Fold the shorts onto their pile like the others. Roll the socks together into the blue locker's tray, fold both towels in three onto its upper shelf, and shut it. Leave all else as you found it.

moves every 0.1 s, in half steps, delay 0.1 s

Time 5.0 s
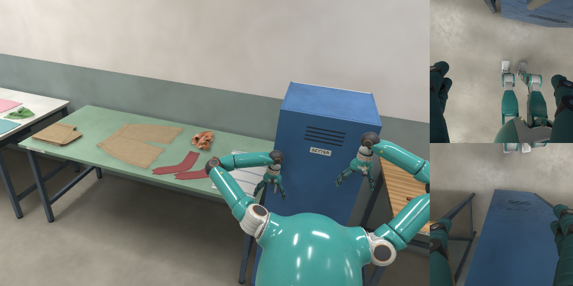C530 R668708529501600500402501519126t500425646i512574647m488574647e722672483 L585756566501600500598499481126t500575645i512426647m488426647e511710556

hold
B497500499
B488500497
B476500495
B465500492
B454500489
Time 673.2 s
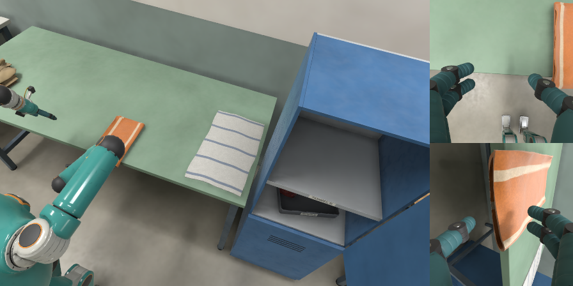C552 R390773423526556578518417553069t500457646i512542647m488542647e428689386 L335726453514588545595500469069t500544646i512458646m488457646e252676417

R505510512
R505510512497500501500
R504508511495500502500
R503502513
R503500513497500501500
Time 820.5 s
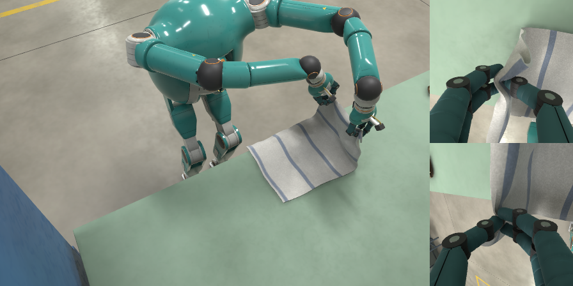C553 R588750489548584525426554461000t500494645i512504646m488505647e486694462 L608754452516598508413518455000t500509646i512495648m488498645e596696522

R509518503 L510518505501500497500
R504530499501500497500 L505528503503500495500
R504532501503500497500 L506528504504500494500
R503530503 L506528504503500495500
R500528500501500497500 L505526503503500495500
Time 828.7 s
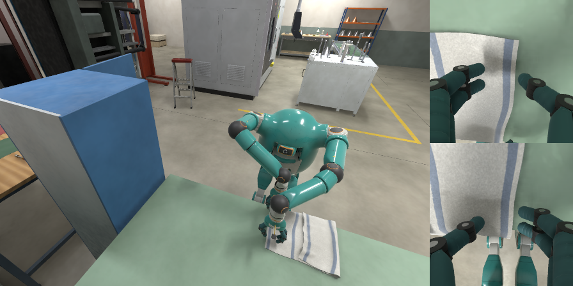C535 R585723413508600497406508534043t500469645i512529646m488529646e529626454 L567722375507600497407508537042t500530645i512471647m488471646e629654411

R500516500 L501516498
R500514500e509502495 L500516500
R500510500 L500510500
hold
hold
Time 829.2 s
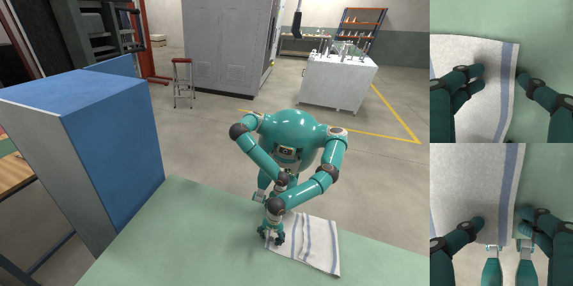C535 R584726413507600497406508534043t500469645i512529646m488529646e530627453 L567724375507600497407508537042t500530645i512471647m488471646e628655411

R503504499t500504500i500496500m500497500 L503504499t500497501i500504500m500504500
Rm500496500 L504504500501500498500t500496501i500505500m500505500
R505502498t500504500 L505504498i500505500
R508502497499500497500t500504500i500496500m500496500 L508504497499500497500t500495500i500505500m500505500
R508502497t500504501i500496501m500496501 L510504496t500495500i500505500m500505500
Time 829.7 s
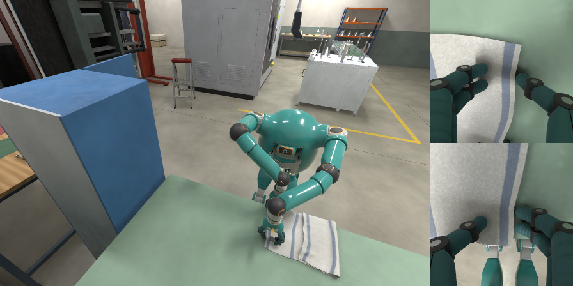C535 R585726413508600497406508534034t500474645i512525646m488525646e531627453 L568724375507600497407508537034t500527646i512476647m488476646e629655411

R506502496499500497500t500504501 L509504495499500497500t500495500i500505500m500505500
R506502496t500505500i500496500m500496500 L509504495t500495500i500505500m500505500
R508502497t500506500i500495500m500495500 L508504497500500496500t500495500i500505500m500505500
R508502497499500497500t500506500i500495500m500495500 L508504497t500495500i500505500m500505500
R506502496t500505500i500495500m500496500 L508504497t500495500i500505500m500505500
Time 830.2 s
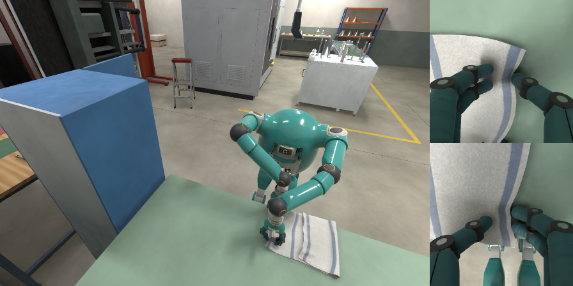C535 R587726412509600496406510534021t500482646i512519647m488520646e531627453 L569724374509600496408510537020t500520645i512483647m488483646e630655411

R505502498499500497500t500506500i500495500m500496500 L510504496t500495500i500505500m500505500
R508500497t500506500i500495500m500495500 L509502495499500497500t500495500i500505500m500505500
R508500497501500498500t500506500i500495500 L508502497t500495500i500505500m500505500
R505502498501500498500t500506500i500495500m500495500 L507502499499500497500t500495500i500506500m500505500
R503502499t500506500i500494500m500495500 L505502498t500495500i500506500m500505500
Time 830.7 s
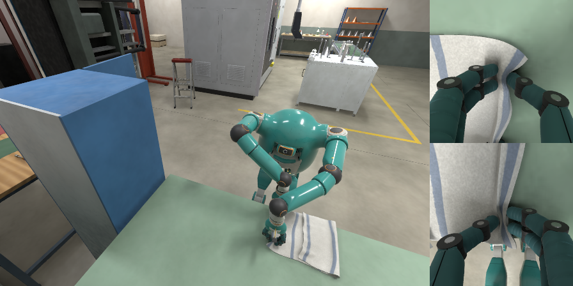C535 R589726412511599496407511534007t500490646i512513647m488514647e532628452 L571724373510599496408511537007t500513646i512489647m488490647e631654410

R503500499499500497500t500506500i500494500m500495500 L503502497t500495500i500506500m500505500
Rt500506500i500494500m500495500 Lt500499499i500507499m500505500
Rt500507499i500493499m500494500 Lt500499499i500508499m500506500
Rt500502499i500491499m500493500 Li500503499m500507499
Rt500502498i500495498m500492499 Lt500496499i500504498m500503499
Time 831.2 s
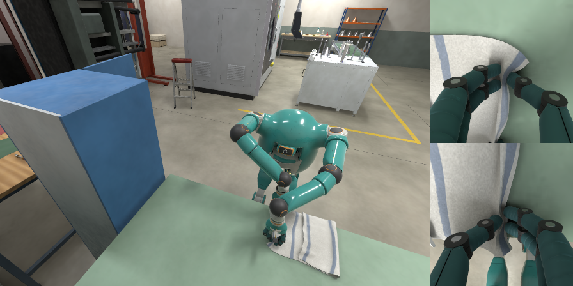C535 R589725412512599496407513534001t500492647i512511649m488511648e531628453 L572724373511599495408512537004t500515646i512493648m488494648e631654410

Ri500496498m500491498 L500504500t500485494i500512494m500510495
Rt500505498i500495498m500493498 Lt500474487i500521490m500518490
Rt500516493i500486495m500489495 Lt500469481i500525486m500524486
Rt500526486i500478490m500481490
Rt500533479i500472485m500475485
Rt500532479
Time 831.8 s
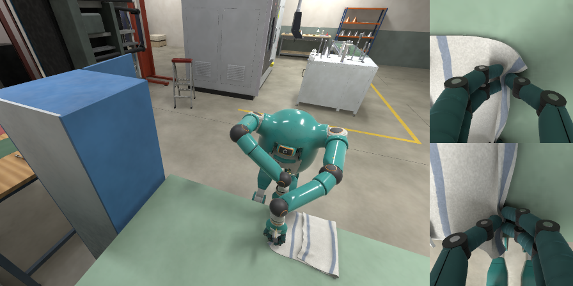C535 R589725412512599496407512534000t500493646i512507648m488506647e531628453 L572724373511599496408512537000t500511645i512495647m488496647e631654410

hold
R504494500501500503500 L503494497503500503500
R510486498501502503500 L509486495503500508500
R512480496 L511480494502498510500
R512478496502502501500 L513478495504498510500
R510478496501502503500 L510478496504500510500
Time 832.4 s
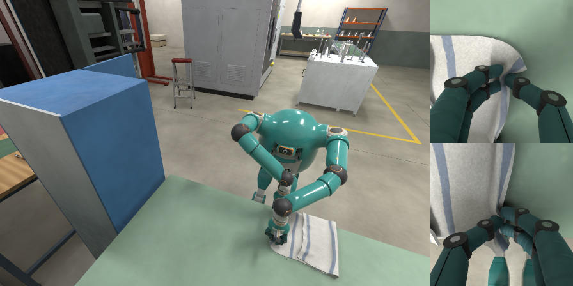C535 R591722411510599496407511535000t500493646i512507648m488505647e533626452 L574721372505600498407505537000t500511645i512495647m488496646e638652406

R510480496501502503500 L510480496504500510500
R510480496 L510480496504500510500
R510480496501502503500 L513480495504500510500e533484488
R515478495 L516478494503500508500
R520476493 L521474491503500508500
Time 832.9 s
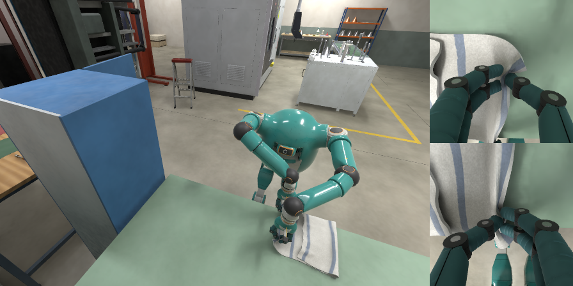C535 R593717410508600497407508537000t500493646i512507648m488505647e537623452 L577716371497600501407497537000t500511645i512495646m488496646e647648403

R521478491502500501500 L524476490503500508500
R521478491501500503500 L524476490503500508500
R521476491501500503500 L524476490502500505500
R521476491 L524474490502500505500
R521478491501500503500 L524472490504500506500
